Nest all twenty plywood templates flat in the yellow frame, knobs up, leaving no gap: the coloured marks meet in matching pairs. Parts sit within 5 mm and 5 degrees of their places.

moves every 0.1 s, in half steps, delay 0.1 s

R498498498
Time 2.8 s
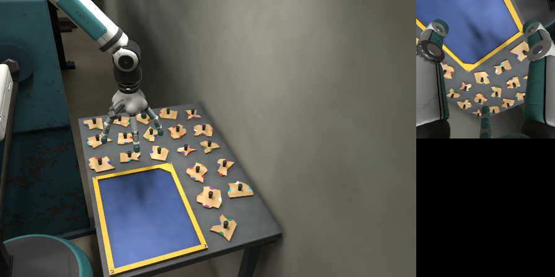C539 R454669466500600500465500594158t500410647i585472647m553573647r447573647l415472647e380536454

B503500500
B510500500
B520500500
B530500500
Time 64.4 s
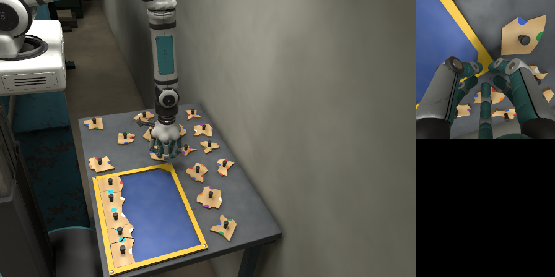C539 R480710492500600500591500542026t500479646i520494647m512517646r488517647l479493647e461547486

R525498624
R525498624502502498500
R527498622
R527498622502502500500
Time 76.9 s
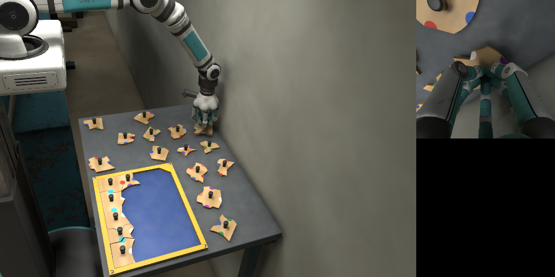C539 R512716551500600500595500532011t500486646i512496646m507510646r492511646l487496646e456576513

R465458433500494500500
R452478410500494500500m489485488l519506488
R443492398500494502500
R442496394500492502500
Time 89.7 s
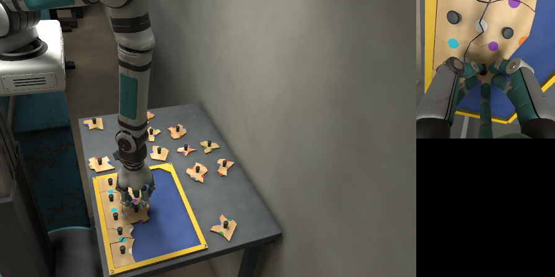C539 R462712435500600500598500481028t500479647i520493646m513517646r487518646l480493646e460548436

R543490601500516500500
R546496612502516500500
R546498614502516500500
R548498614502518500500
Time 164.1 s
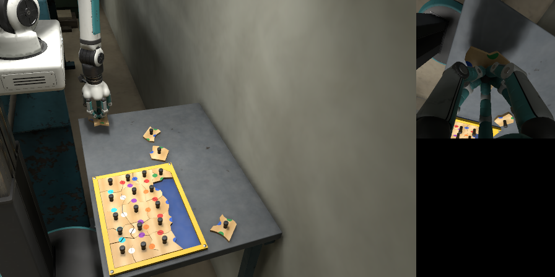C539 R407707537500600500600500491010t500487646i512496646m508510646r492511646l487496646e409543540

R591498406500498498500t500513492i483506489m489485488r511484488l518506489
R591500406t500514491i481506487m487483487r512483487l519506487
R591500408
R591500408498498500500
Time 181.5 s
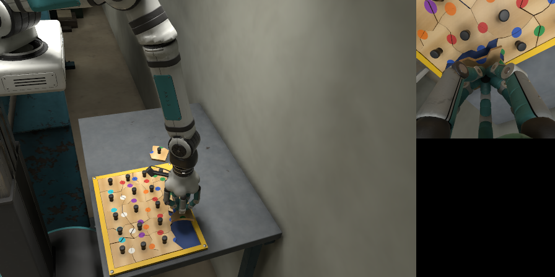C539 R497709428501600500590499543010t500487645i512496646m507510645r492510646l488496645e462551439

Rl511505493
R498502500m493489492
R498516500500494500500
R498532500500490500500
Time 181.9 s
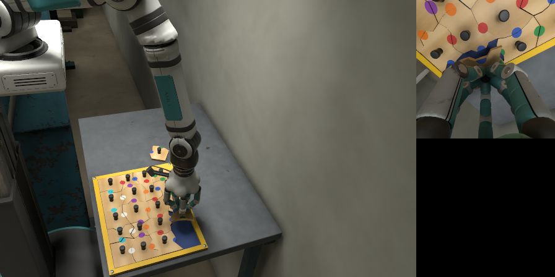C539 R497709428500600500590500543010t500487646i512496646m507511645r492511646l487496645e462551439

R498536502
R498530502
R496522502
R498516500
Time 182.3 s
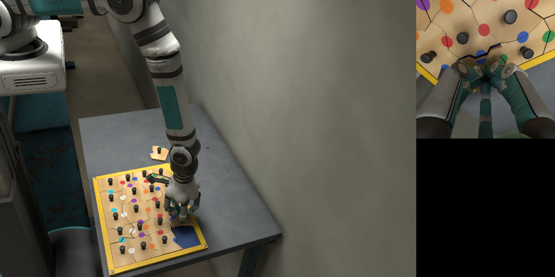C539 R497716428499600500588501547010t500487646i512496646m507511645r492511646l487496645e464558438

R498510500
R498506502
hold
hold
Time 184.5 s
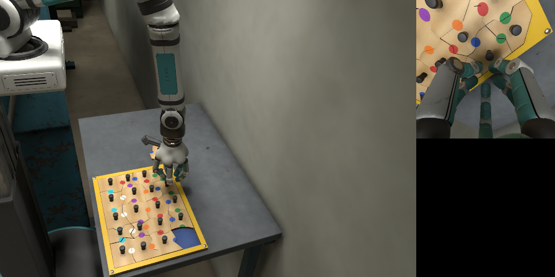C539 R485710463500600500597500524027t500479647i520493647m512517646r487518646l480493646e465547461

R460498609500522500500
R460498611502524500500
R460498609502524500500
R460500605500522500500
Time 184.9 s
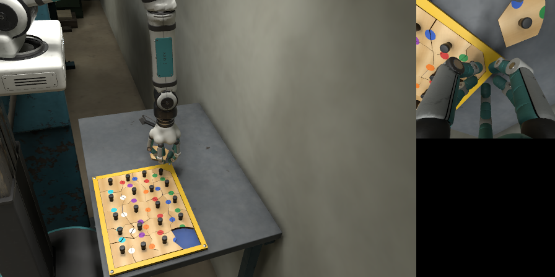C539 R477710487500600500600500507027t500479647i520493647m512517646r487518646l479493646e462546481

R467500596500520500500
R475502574500516500500
R482504549500510500500
R492502522502506500500
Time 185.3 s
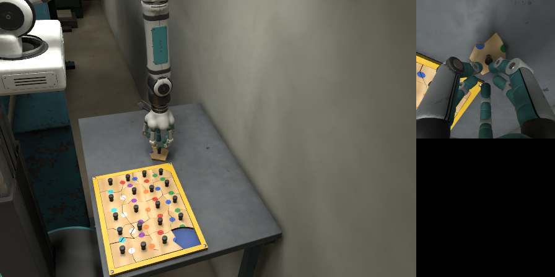C539 R470710506500600499600500494027t500479647i520493647m512517646r487518646l479493646e457547498

R498500504
hold
hold
hold
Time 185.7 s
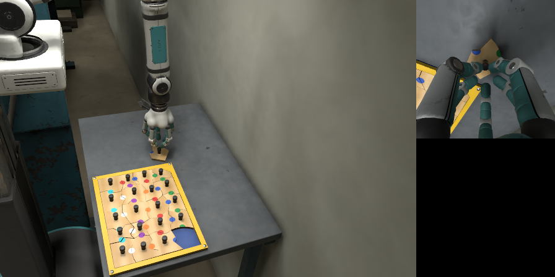C539 R470711508500600500600500492027t500479647i520493647m512517646r487518646l479493646e456547500

hold
R500498496
hold
hold
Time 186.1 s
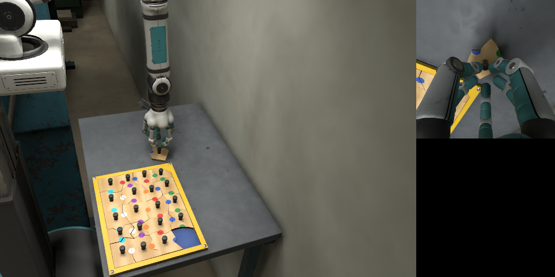C539 R470711508500600500600500493027t500479647i520493647m512517646r487518646l479493646e456547500

hold
R498514496
R498530496
R500538498
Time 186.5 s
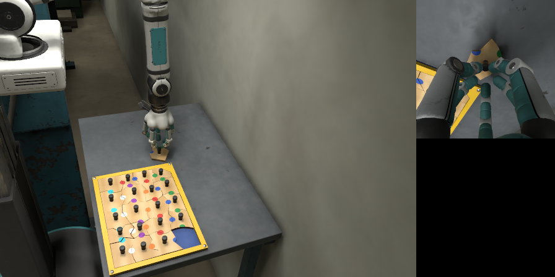C539 R470713507500600500600500493027t500479647i520493647m512517646r487518646l479493646e456549500

R500534498t500502500i498500500m500499500r500499500l501500500
R498522498t500505500i495501500m498497500r502496500l505502500
R498512498i495502500r505493500l508503500
Rt500505500i495502500m497496500r503496500l505502500
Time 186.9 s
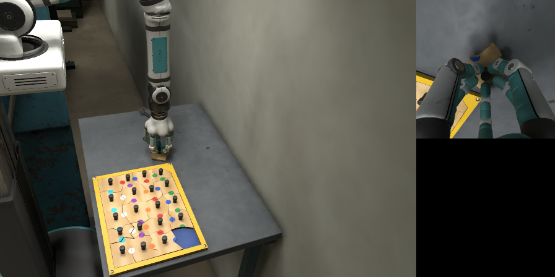C539 R470719507500600500600500493022t500482647i518494647m511516646r488516646l481494647e459555501

Rt500505500i495502500m497496500r503496500l505502500
Rm497496500r502497500l504501500
R498494498t500502499i496501498m498498498r502497498l504501498
R498478498t500507495i488504493m494491494r507491493l511503493
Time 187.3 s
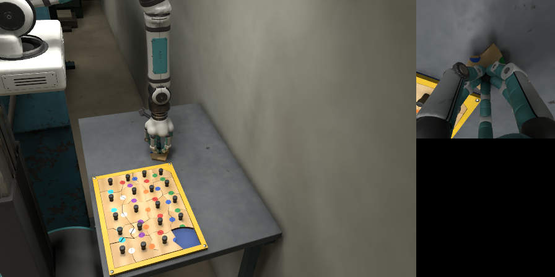C539 R470720508500600500600500493013t500486647i514496648m509512647r491512647l486496647e459556502

R500458494t500512492i482506488m490486489r511485488l517505488
R506444478500496500500i484505489m491487490r510487490
R511444457500494500500t500513492i481506487m489485488r511485488l518506488
R521460427500490500500t500513492i480506486r512484487l519506487
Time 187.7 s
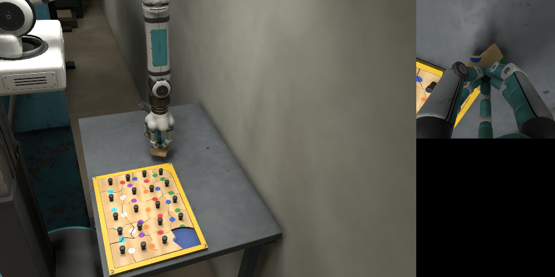C539 R471711505500600500600500495010t500487645i512496646m508511645r492511645l488496646e457549499

R531480404500486500500m489485488
R536492388500484500500
R539496382500482500500
R539498382500482500500
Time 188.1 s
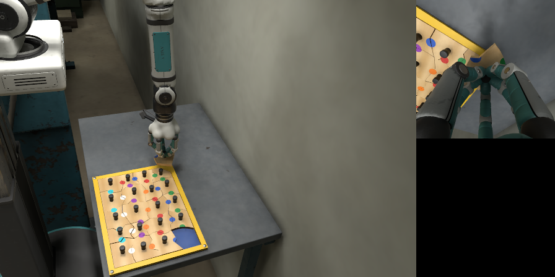C539 R478707484500600500600500505010t500487645i512496646m508511645r492510645l488496646e461544483

R539500382498482500500
R539500380498484500500
R539498380500484500500
R539498382500482500500
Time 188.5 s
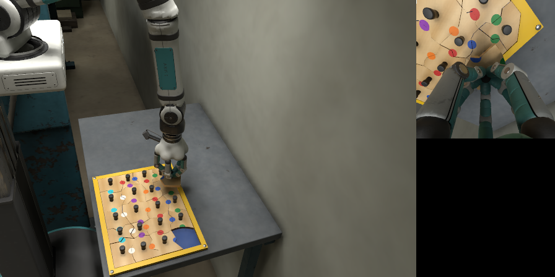C539 R487707458500600500598500518010t500487645i512496646m508511645r492510645l488496646e463545462

R539500382498482498500
R539500382498482498500
R538498384498482500500
R536500388498484500500
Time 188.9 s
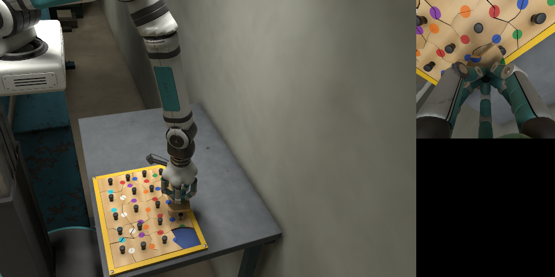C539 R496707432500600501595500531010t500487645i512496646m508511645r492510645l488496646e462548443

R533502398498486500500
R524506422498488500500
R516508449498492500500m490484488r512484487l519507487
R506506476
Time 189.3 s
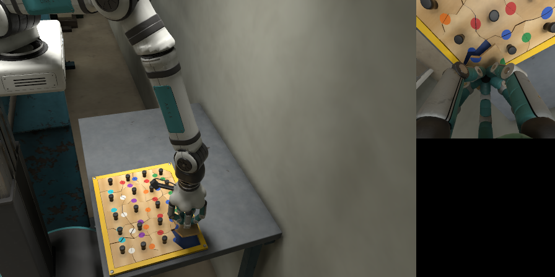C539 R502708413500600500591500541010t500487645i512496646m508511645r492510645l488496646e460554431

hold
hold
hold
hold
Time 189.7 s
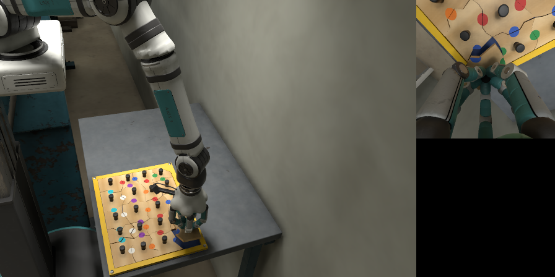C539 R503709411500600500591500541010t500487645i512496646m508511645r492510645l488496646e460556430

hold
R498498502
R498498504
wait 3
R498514500500494498500
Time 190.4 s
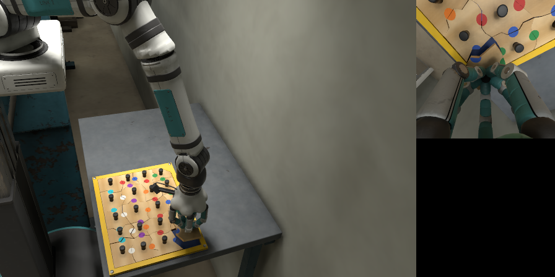C539 R503709411500600500591500541010t500487645i512496646m508511645r492510645l488496646e460556430

R498532500500488498500
R496536502
R498530502500498500500
R498522500
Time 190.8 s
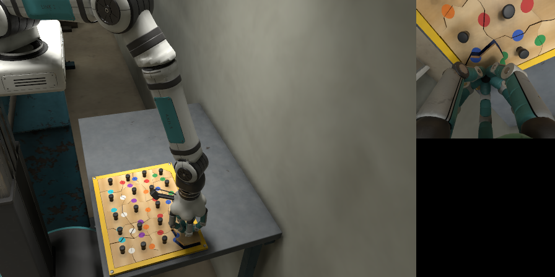C539 R503715411500600500589500546010t500487645i512496646m508511645r492510645l488496646e461560429

R498516500i479505486l519507486
R498510500
R496508502
R498502502
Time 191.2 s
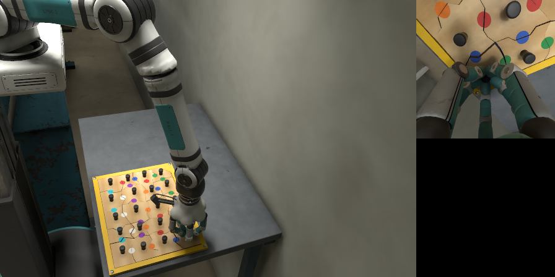C539 R503719411500600500589500546010t500487645i512496646m508511645r492510645l488496645e462564429

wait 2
R498500500t500507496i489503494m495492495r506491494l510504494
Rt500501500i499500500m500499500r500499500l501500500
Rt500499500i501500500m500501500r500501500l499500500
Rr500501500
Rt500499499i500500499m500500499r500500499l499500499
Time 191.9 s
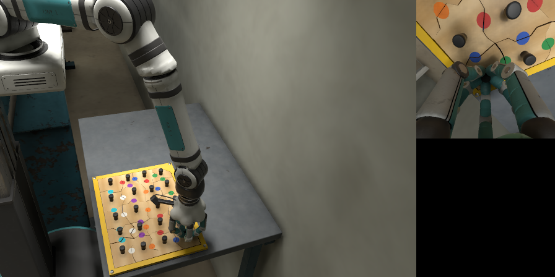C539 R503719411500600500589500546013t500486646i514495647m509512646r491512646l486496646e462565429

R498498502i501500499m501501499r499501499
R498480502t500495500i505498500m503504500r497504500l495498500
R498458500t500494500i507498500m504506500r496505500l494498500
R498446500t500495501i505498501m503504501r497504501l495498501
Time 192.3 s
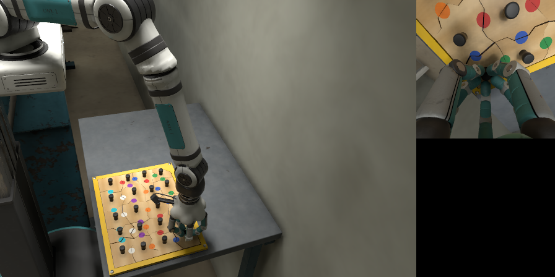C539 R503717411500600500589500546019t500483645i517495646m510514645r490514645l484495645e462564429

R496444502t500497501
R485450509502502504500t500495501i504499500m502503501r497504501l495498501
R473456518503502508500t500492501i507498500m504506501r495506501l492497501
R456442533505504514500t500490500i510497500m506508500r494508500l490497500
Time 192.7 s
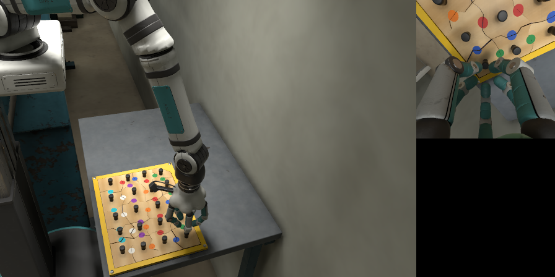C539 R501706412498600501589501545030t500477647i522493646m513518646r487518646l478493646e460553430

R441422544509508521500t500489500i511496500m507510500r493509500l489497500
R430410551508508523500t500489500i511496500m507510500r493510500l489496500
R426406553508508525500t500489500i512496500m507510500r493510500l489496500
R426404553506508527500t500489500i512496500m507510500r493510500l489496500
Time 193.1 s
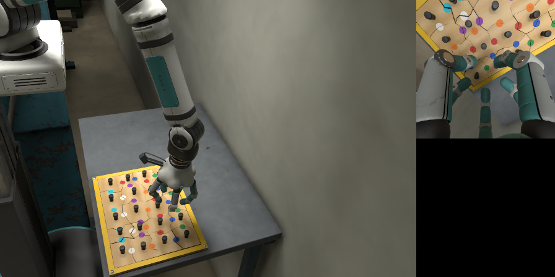C539 R488689422485599506590512541057t500463647i534489646m521529646r479529646l466489646e455539434

R426406553506508527500t500489500i512497500m507510500r493510500l488496500
R428410551504508526500t500489500i511497500m507510500r493510500l488496500
R432416547504508524500t500489500i511497500m507509500r493510500l488496500
R447434538503506520500t500489500i511496500m507509500r493510500l489497500
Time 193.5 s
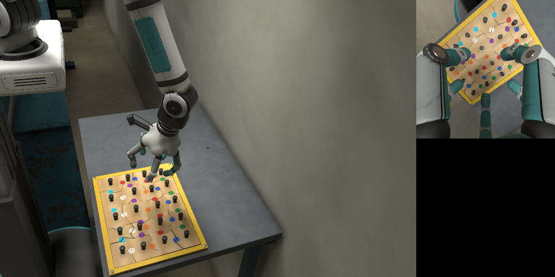C539 R472669433467594511589527536085t500449647i548485646m529541646r470541646l452484647e446523442

R464456525501504514500t500489500i511496500m507509500r493510500l489497500
R483478511501502508500t500489500i511496500m507510500r493509500l489497500
R494492502t500489500i511496500m507510500r493509500l489496500
Rt500489500i511496500m507510500r493509500l489496500
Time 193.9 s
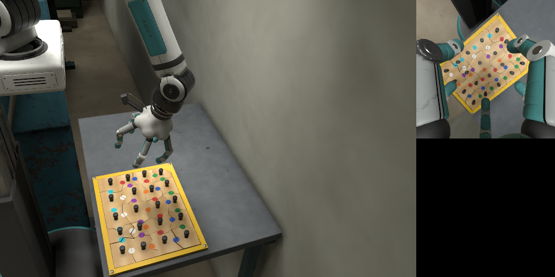C539 R466661438460591512588534534113t500435647i561480647m538552646r462552647l439480647e441517446

Rt500489500i511496500m507509500r493509500l489496500
Rt500488500i511497500m507509500r493509500l489496500
Rt500491500i511497500m507509500r493509500l489497500
Rt500491500i511497500m507509500r494510500l489497500
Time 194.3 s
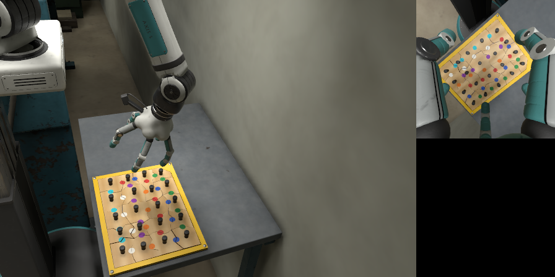C539 R466661438460591513588534534142t500420647i575476647m546564647r453563647l425475647e441517445

Rt500490499i511497499m506509499r494509499l489497499
Rt500489497i510497497m506509497r494509497l490497497
Rt500489495i510497495m506508495r494508495l490497495
Rt500488493i510496493m506509493r493509493l490496493
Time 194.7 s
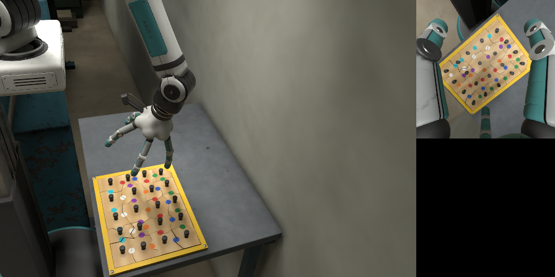C539 R466661438460591513588534534158t500408645i588472645m554575645r446575645l412472645e441517445

Rt500487492i511496492m507509492r493509492l489496492
Rt500488492i511496492m507510492r493510492l489496492
Rt500489491i512496492m508510492r493510492l488496492
Rt500490491i513496492m508511492r492511492l488496492
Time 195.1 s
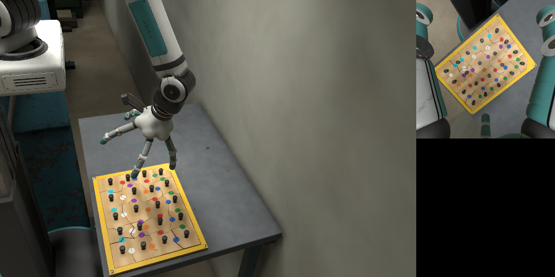C539 R466661438460591513588534534158t500392635i601467636m562586636r437586636l399467636e441517445

Rt500492493i510497493m506508493r494508493l490497493
hold
hold
hold
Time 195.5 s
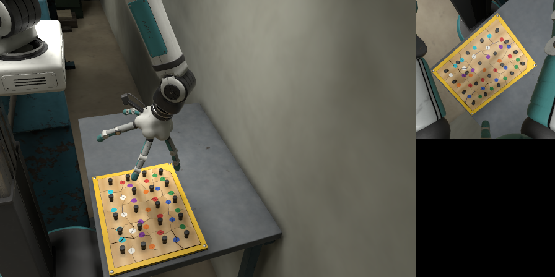C539 R466661438460591513588534534158t500383627i612464629m569594630r431595629l388464629e441517445

hold
hold
hold
hold
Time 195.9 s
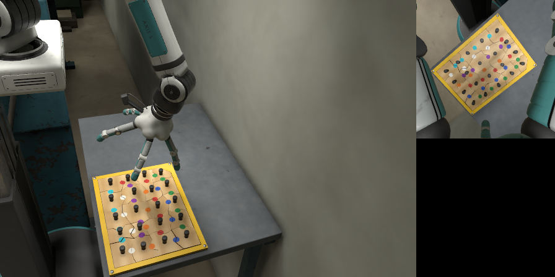C539 R466661438460591513588534534158t500382627i612464629m568594630r431594630l387463629e441517445

hold
hold
hold
hold
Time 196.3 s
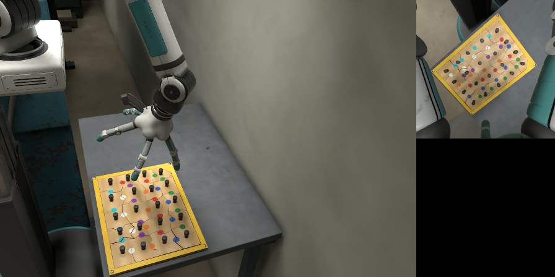C539 R466661438460591513588534534158t500382627i612464629m568594630r431594630l387463629e441517445

done
